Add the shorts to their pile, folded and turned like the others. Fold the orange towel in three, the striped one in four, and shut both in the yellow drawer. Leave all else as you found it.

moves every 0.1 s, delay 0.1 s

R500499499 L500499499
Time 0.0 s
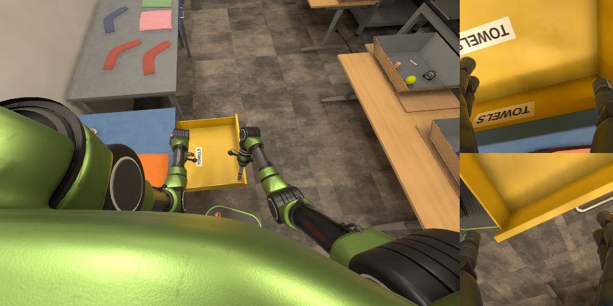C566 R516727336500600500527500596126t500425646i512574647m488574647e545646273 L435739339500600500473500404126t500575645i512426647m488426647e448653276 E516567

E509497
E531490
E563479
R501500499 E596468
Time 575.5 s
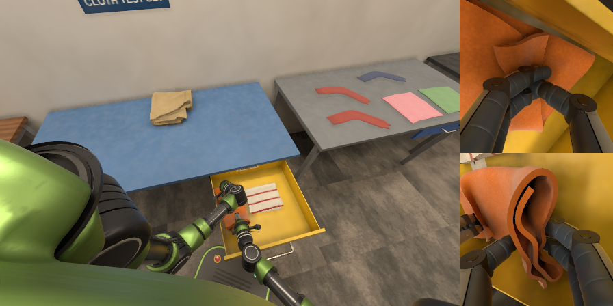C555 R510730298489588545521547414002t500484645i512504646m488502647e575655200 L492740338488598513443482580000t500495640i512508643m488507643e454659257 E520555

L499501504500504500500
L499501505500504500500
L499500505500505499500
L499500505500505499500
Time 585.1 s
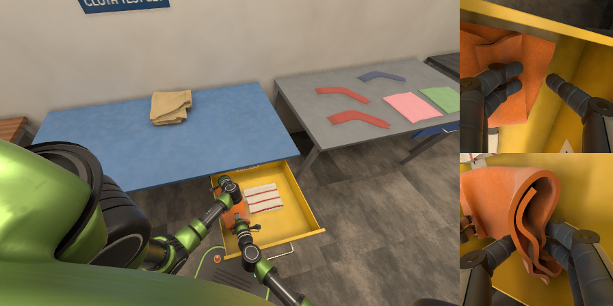C555 R510730297489588545521547414002t500484645i512504646m488502647e575655200 L489735347487596523464474589026t500520645i512477647m488476647e451659254 E520555

L498488492499504500500
L499489489499504499500t500503500i500498500m500499500
L499490487498504499500
L499492486498504499500t500503500i500497500m500497500
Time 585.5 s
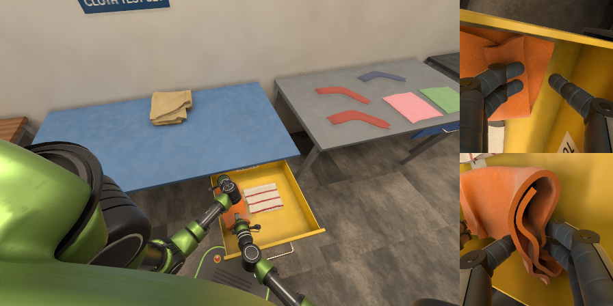C555 R510730297489588545521547414002t500484645i512504646m488502647e575655200 L489731344489597522467475591029t500523646i512478646m488478647e448658251 E520555

L499494486498504499500
L499497487499504500500t500504500i500496500m500496500
L500499487499503500500
L501501487499503500500t500503500i500497500m500497500
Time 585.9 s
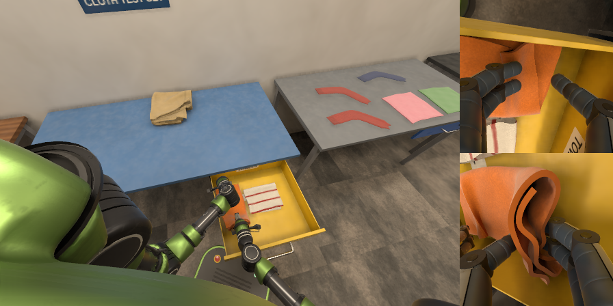C555 R510730298489588545521547414002t500484645i512504646m488502647e575655200 L489729340490597521471477593035t500527646i512475646m488474647e445658248 E520555

L501502487499503500500
L501503488499503499500
L501503489
L501504490499502500500
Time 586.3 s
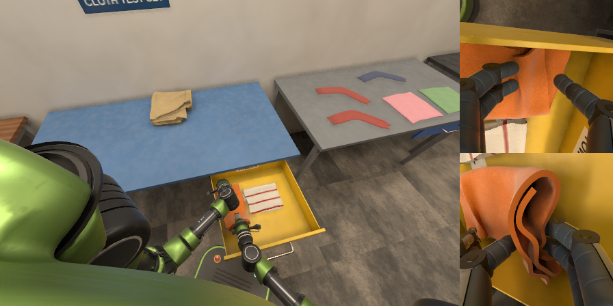C555 R510730298489588545521547414002t500484645i512504646m488502647e575655200 L489730336491598520474478594040t500529646i512472646m488472647e443658246 E520555

L501505490
L501504492
L501502495500501500500
hold
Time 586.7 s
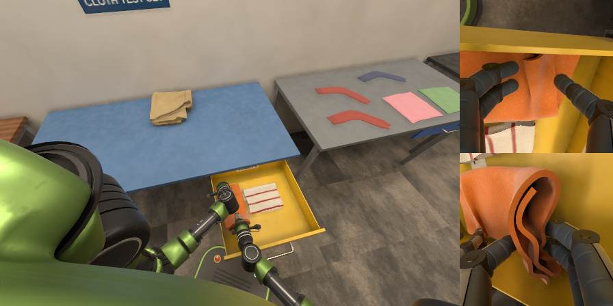C555 R510730298489588545521547414002t500484645i512504646m488502647e575655200 L490731333491598519476479595040t500529646i512472646m488472647e442657245 E520555

hold
hold
L500501500499499499500
L500503501498497499500
L500505501498495498500
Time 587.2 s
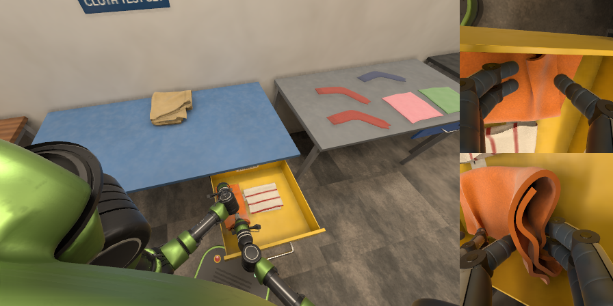C555 R510730298489588545521547414002t500484645i512504646m488502647e575655200 L490732333492598519476480595040t500529646i512472646m488472647e442658245 E520555

L500506501498494498500
L500507501498494498500
L499508500497494499500
L499508500497494499500
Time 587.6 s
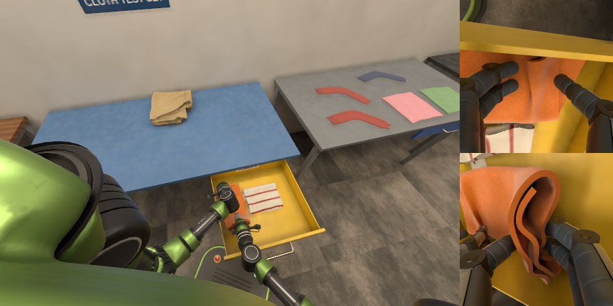C555 R510730298489588545521547414002t500484645i512504646m488502647e575655200 L490734334493598516469482594040t500529646i512472646m488472647e444658247 E520555

L499507500498494500500
L499507501498494500500
L499507501499494499500
L499507501498495499500
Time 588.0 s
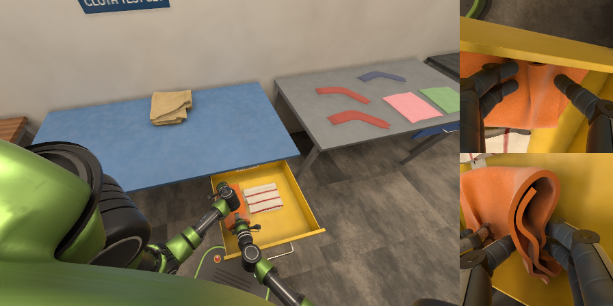C555 R510730298489588545521547414002t500484645i512504646m488502647e575655200 L490736334492599513463485592040t500529646i512472646m488472647e446658249 E520555

L499506502
L499505503
L499504504
L498503505
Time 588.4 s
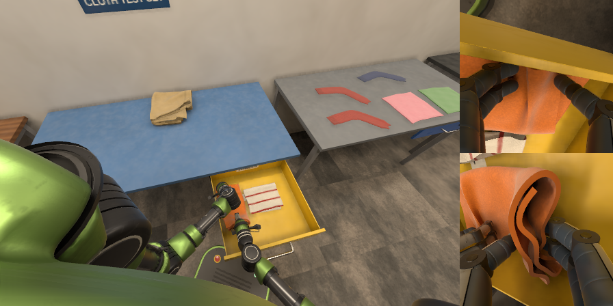C555 R510730298489588545521547414002t500484645i512504646m488502647e575655200 L489739335493599511460487591040t500529646i512472646m488472647e447658250 E520555

L498501507
L498501507
L498501508
L498500507i500500501
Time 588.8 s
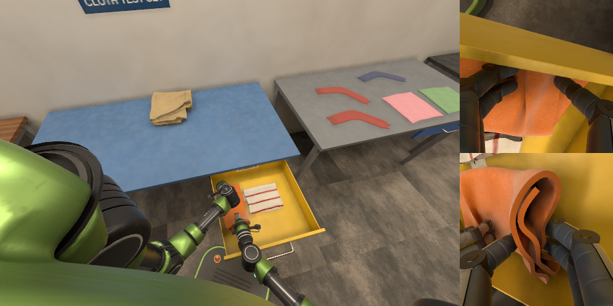C555 R510730298489588546521547414002t500484645i512504646m488502647e575655200 L489739337493599511460487591041t500529646i512472646m488471647e448659251 E520555

L498499507501500501500
L498499507502500501500m500503500
L497498507m500504499
L497498507502500501500
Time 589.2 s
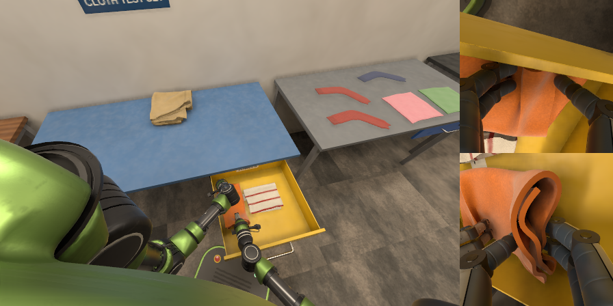C555 R510730298489588546521547414002t500484645i512504646m488502647e575655200 L488739339492599511460486591042t500529646i512470647m488470647e449659252 E520555

L498497507502501501500i500502499
L498497507i500503499m500503500
L499497507502502501500
L499497507502503500500
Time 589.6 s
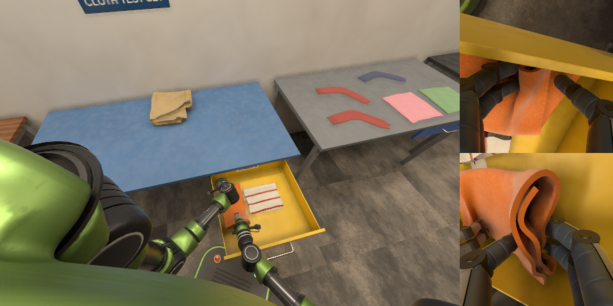C555 R510730298489588545521547414002t500484645i512504646m488502647e575655200 L488738341492599513460485591040t500529646i512472647m488473646e450659253 E520555

L499498506502503501500m500501500
L498498506502503501500i500499500m500499500
L498499506503503501500i500499500m500498500
L499499507
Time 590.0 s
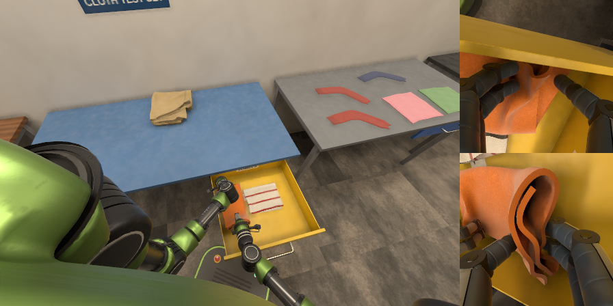C555 R510730297489588545521547414002t500484645i512504646m488502647e575655200 L487737344491598515464483592039t500529646i512472647m488473646e450659253 E520555

L499499507503502501500
L499499507503503501500
L499500507503503501500
hold
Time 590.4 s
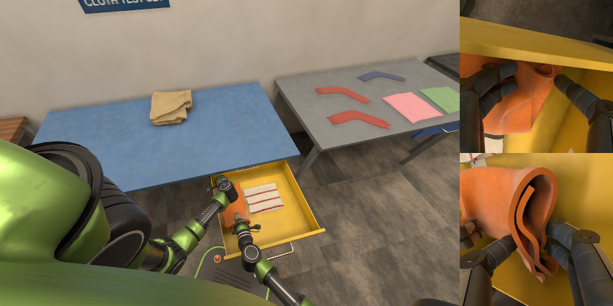C555 R510730298489588545521547414002t500484645i512504646m488502647e575655200 L487737346491598519467479592041t500529646i512472647m488471646e450659253 E520555

hold
Lm500502500
hold
Lm500503500
hold
L500497499m500504500
L500493498
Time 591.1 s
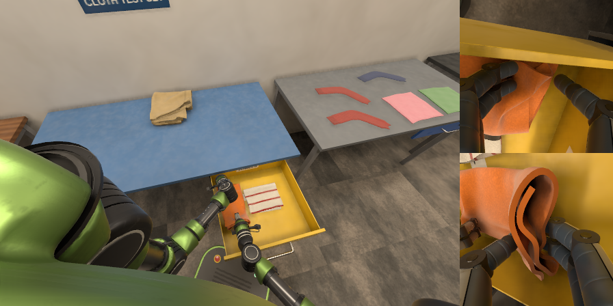C555 R510730298489588545521547414002t500484645i512504646m488502647e575655200 L487737347491598520468478592041t500529646i512472647m488471647e450659253 E520555

L500488497
L500486496m500503499
L501484493501501500500m500501500
L501485490501501499500m500499500
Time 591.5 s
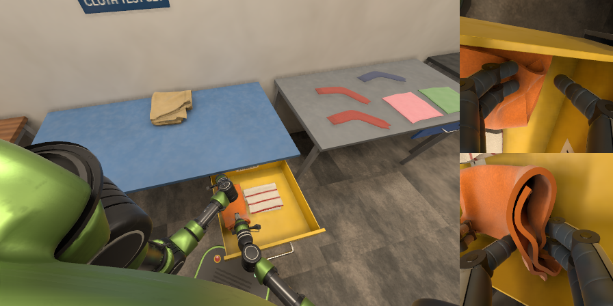C555 R510730297489588545521547414002t500484645i512504646m488502647e575655200 L487733346491598520468478592039t500529646i512472647m488474646e449659251 E520555

L502484487
L502484485501501499500
L502483484501502499500m500499500
L502482486
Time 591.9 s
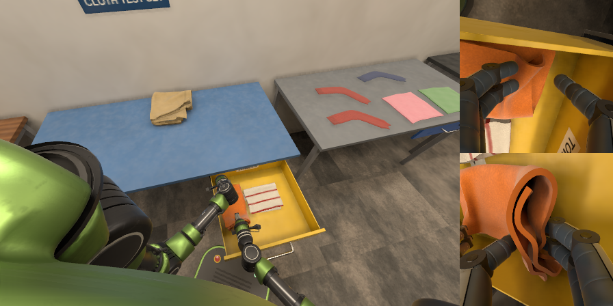C555 R510730297489588545521547414002t500484645i512504646m488502647e575655200 L488728342492597521469477592040t500529646i512472647m488473647e446658248 E520555

L501480489500501499500
L500477492
L499475494499500499500
L499473494498500499500
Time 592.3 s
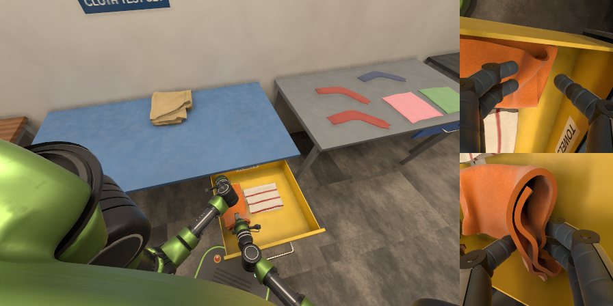C555 R510730298489588545521547414002t500484645i512504646m488502647e575655200 L488721339493597521470477593040t500529646i512472647m488472647e443658245 E520555

L498472495
L497471496498500499500
L496471497
L494472497498500499500
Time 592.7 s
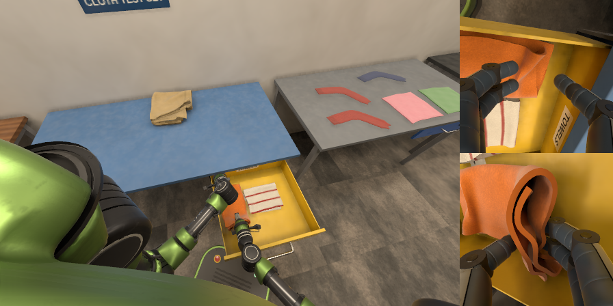C555 R510730298489588545521547414002t500484645i512504646m488502647e575655200 L487712338494598520469480593040t500529646i512472647m488472647e442657243 E520555

L492474497498501499500
L489475497498501498500
L485475498
L482475498499500498500
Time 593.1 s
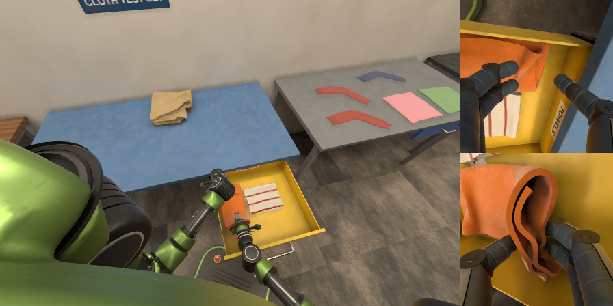C555 R510730298489588545521547414002t500484645i512504646m488502647e575655200 L484704337496598518470482594040t500529646i512472647m488472647e441657241 E520555

R500497500 L480477498499500497500
R499494501 L479479497498500497500
R499490502501500500500 L479481498
R499487503 L479484498499500498500
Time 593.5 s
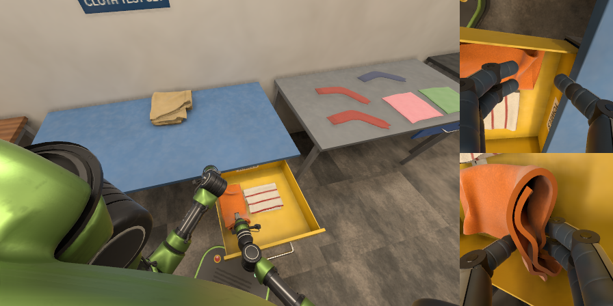C555 R510729298489588546521547414002t500484645i512504646m488502647e575655200 L478696336500599516469485594040t500529646i512472647m488472647e441656236 E520555

R499484504502500500500 L479486498499500497500
R499483505502500500500 L479488498499500496500
R498481506502500501500 L480489499499501496500
R498481507502500501500 L480491499499501497500
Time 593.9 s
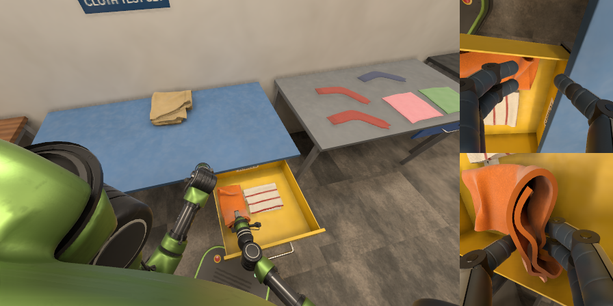C555 R509724300488587547521549415002t500484645i512504646m488502647e575655199 L471692336504599515469487594040t500529646i512472647m488472647e443655232 E520555

R498480508502500501500 L480492500499501497500
R498480508503500500500 L480493500500500497500
R497479509 L481494500500500497500
R497478510503500500500 L482495500500500497500
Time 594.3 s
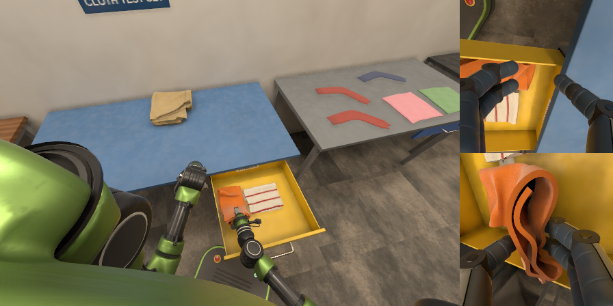C555 R509717302488586549521551417002t500484645i512504646m488502647e575655199 L465690336507599514469489595040t500529646i512472647m488472647e446655229 E520555

R497478512 L483496500
R497478512502500501500 L484497500499500498500
R496478513502500501500 L487498500500500498500
R496478514503500501500
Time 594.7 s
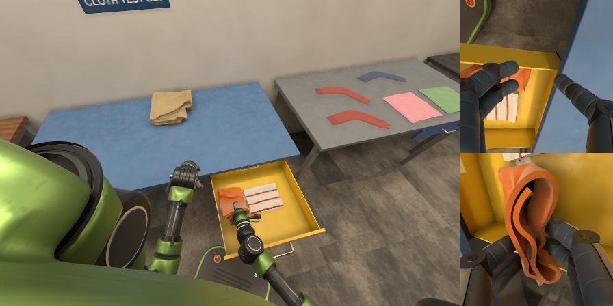C555 R507710306487585551521553418002t500484645i512504646m488502647e574655200 L460689336510599513469490595040t500529646i512472647m488472647e449654228 E520555

R496478516
R496478517
R496478518502500501500
R495478519503500501500
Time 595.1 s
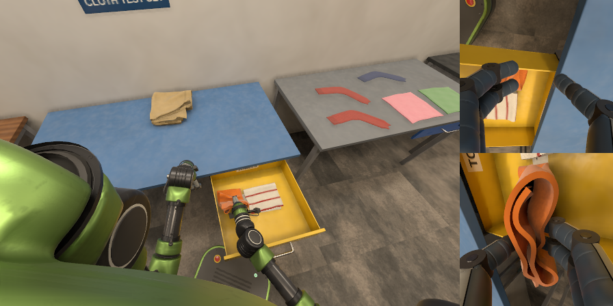C555 R506703312487584553520555419002t500484645i512504646m488502647e571656202 L459689336511598514469490595040t500529646i512472647m488472647e450654228 E520555

R495479519
R495479520503500500500
R495479520
R495480520503500500500
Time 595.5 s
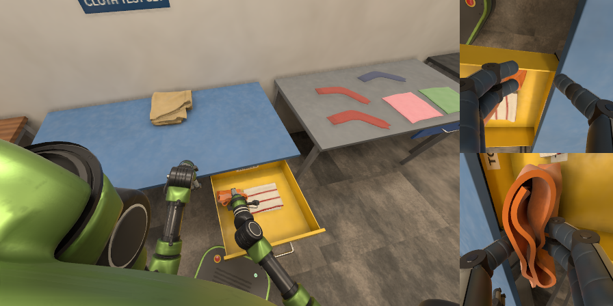C555 R504697319486582555520557420002t500484645i512504646m488502647e568657205 L459689336511599514469490595040t500529646i512472647m488472647e450654228 E520555

R495480520
R496481519502501501500
R496481519 L500499499
R496482518
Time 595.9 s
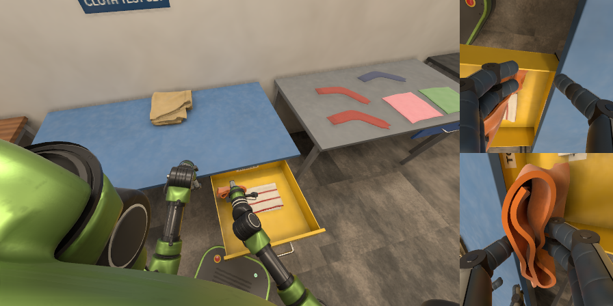C555 R503690325486581557519559421002t500484645i512504646m488502647e564658209 L459689336511599514469490595040t500529646i512472647m488472647e450654228 E520555

R495482518502500500500
R495483518
R495483518
R496484517
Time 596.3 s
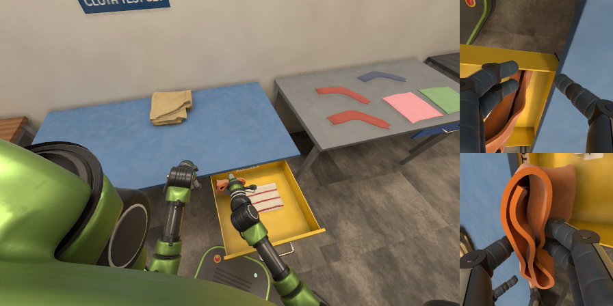C555 R501685331486580558519560422002t500484645i512504646m488502647e560659214 L459689336511599514469490595040t500529646i512472647m488472647e450654228 E520555

R496485516501500501500
R496486515
R496487515
R497488514501500500500
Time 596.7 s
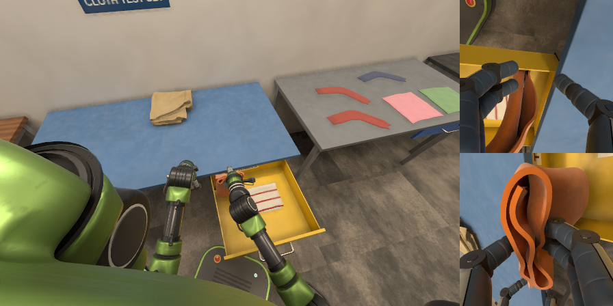C555 R500680337486580559519560423002t500484645i512504646m488502647e557659218 L459689336511599514469490595040t500529646i512472647m488472647e450654228 E520555

R497489513
R497490511502500500500
R498491509
hold
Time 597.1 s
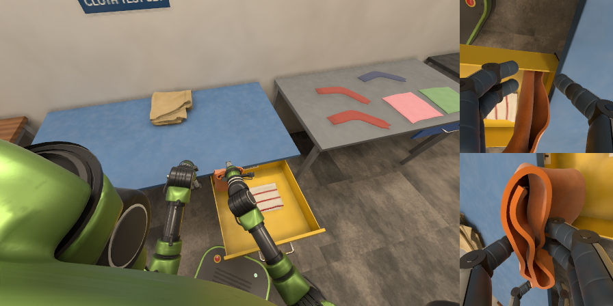C555 R499677341486579560519561423002t500484645i512504646m488502647e555659222 L459689336511599514469490595040t500529646i512472647m488472647e450654228 E520555

R500497502
hold
hold
hold
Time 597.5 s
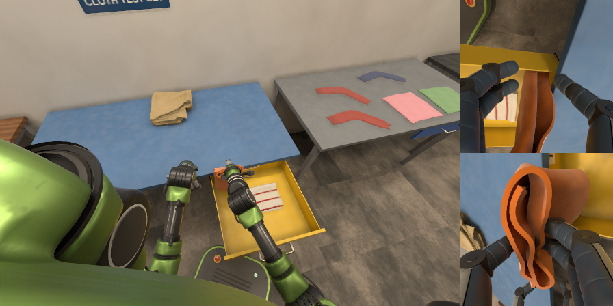C555 R499677342486579560519562424002t500484645i512504646m488502647e555659222 L459689336511599514469490595040t500529646i512472647m488472647e450654228 E520555

hold
hold
hold
hold
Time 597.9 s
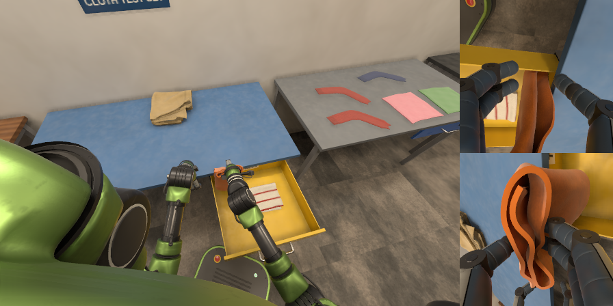C555 R499677342486579560519562424002t500484645i512504646m488502647e555659222 L459689336511599514469490595040t500529646i512472647m488472647e450654228 E520555

hold
hold
hold
hold
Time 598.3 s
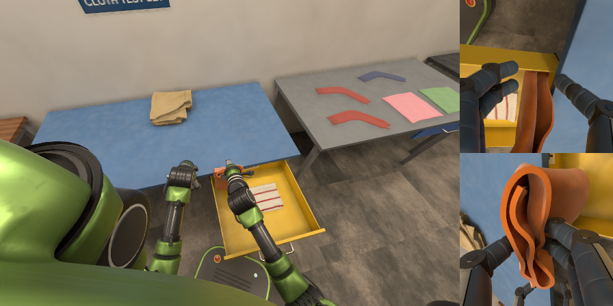C555 R499677342486579560519562424002t500484645i512504646m488502647e555659222 L459689336511599514469490595040t500529646i512472647m488472647e450654228 E520555

hold
hold
hold
hold
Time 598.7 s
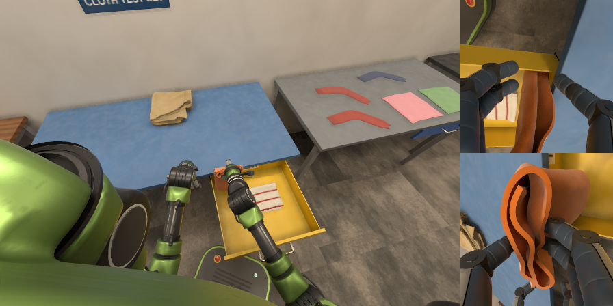C555 R499677342486579560519562424002t500484645i512504646m488502647e555659222 L459689336511599514469490595040t500529646i512472647m488472647e450654228 E520555

hold
hold
hold
hold
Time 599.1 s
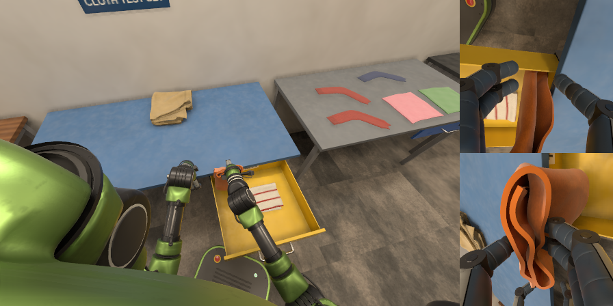C555 R499677342486579560519562424002t500484645i512504646m488502647e555659222 L459689336511599514469490595040t500529646i512472647m488472647e450654228 E520555

hold
hold
hold
hold
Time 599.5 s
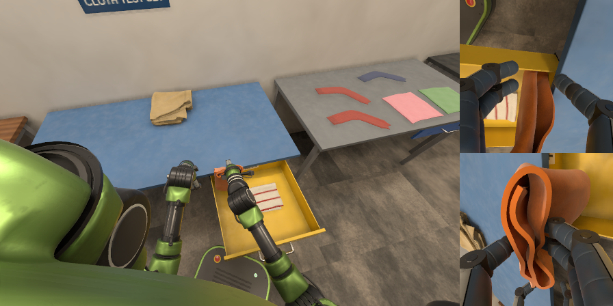C555 R499677342486579560519562424002t500484645i512504646m488502647e555659222 L459689336511599514469490595040t500529646i512472647m488472647e450654228 E520555

hold
hold
hold
hold
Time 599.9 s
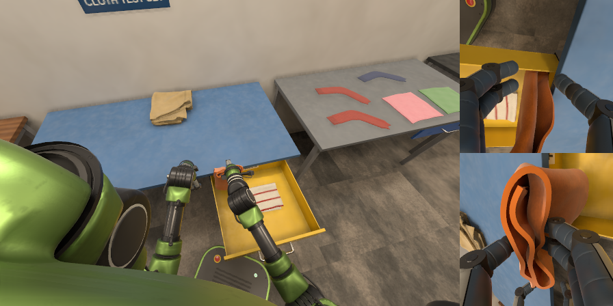C555 R499677342486579560519562424002t500484645i512504646m488502647e555659222 L459689336511599514469490595040t500529646i512472647m488472647e450654228 E520555

hold
hold
hold
hold
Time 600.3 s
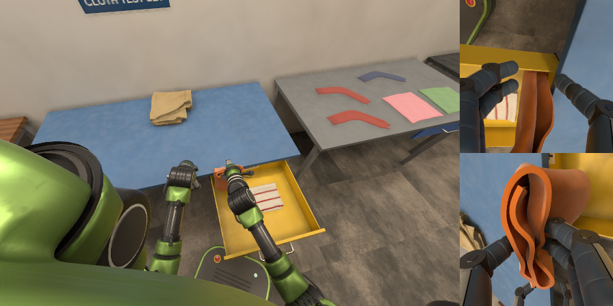C555 R499677342486579560519562424002t500484645i512504646m488502647e555659222 L459689336511599514469490595040t500529646i512472647m488472647e450654228 E520555

hold
hold
hold
hold
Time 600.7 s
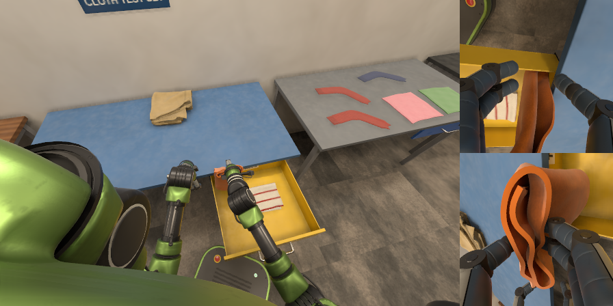C555 R499677342486579560519562424002t500484645i512504646m488502647e555659222 L459689336511599514469490595040t500529646i512472647m488472647e450654228 E520555

hold
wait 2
L501496499499500501500
L502492500
L504487500499500502500
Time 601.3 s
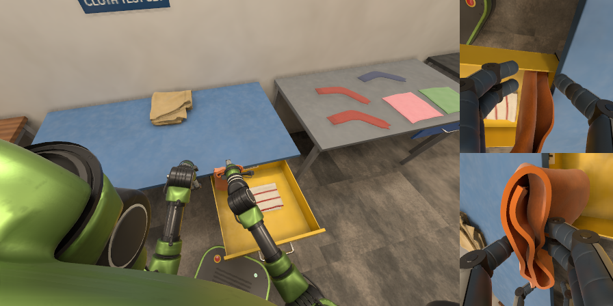C555 R499677342486579560519562424002t500484645i512504646m488502647e555659222 L459689336510599513469491595040t500529646i512472647m488472647e450655229 E520555

L505484500499500503500
L505481500499500504500
L505479501498499504500
L506479501498499504500
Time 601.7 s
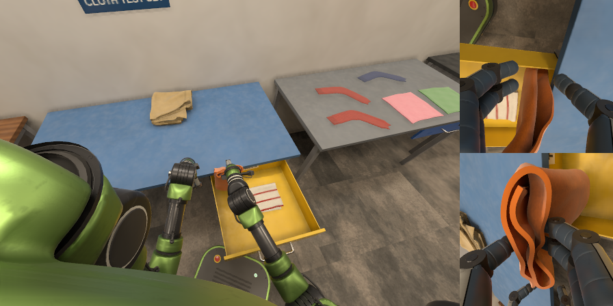C555 R499677342486579560519562424002t500484645i512504646m488502647e555659222 L460684336507599512470491595040t500529646i512472647m488472647e449656232 E520555

L506478501498499504500
L506478500498500504500
L506478500498500504500
L506479500499500504500
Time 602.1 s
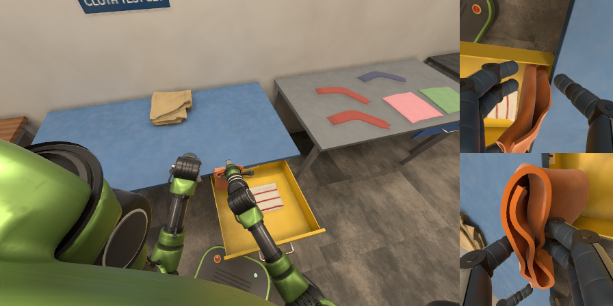C555 R499677342486579560519562424002t500484645i512504646m488502647e555659222 L462677337502600510469491595040t500529646i512472647m488472647e448657238 E520555

L506481500499499503500
L505483500499499503500
L504486500
L503490500499500502500
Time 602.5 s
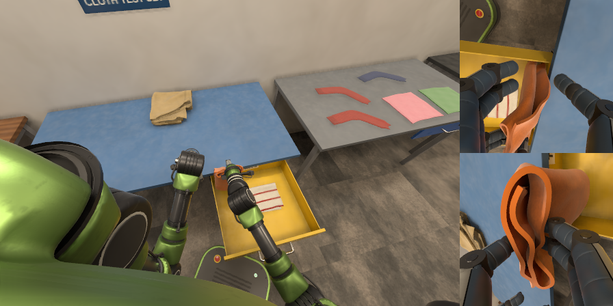C555 R499677342486579560519562424002t500484645i512504646m488502647e555659222 L464671337498600508469491595040t500529646i512472647m488472647e449658243 E520555

hold
hold
hold
hold
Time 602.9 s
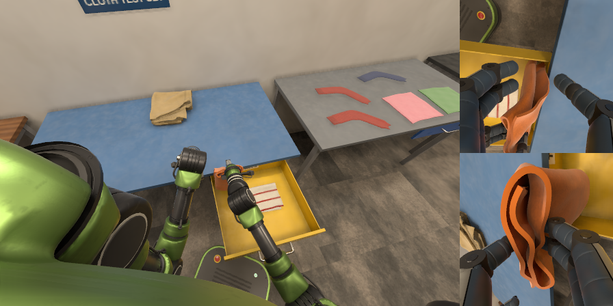C555 R499677342486579560519562424002t500484645i512504646m488502647e555659222 L464669337497600508469492595040t500529646i512472647m488472647e449658245 E520555

R499500503
R498502507
R498504510
R498506509500499501500
R498507507
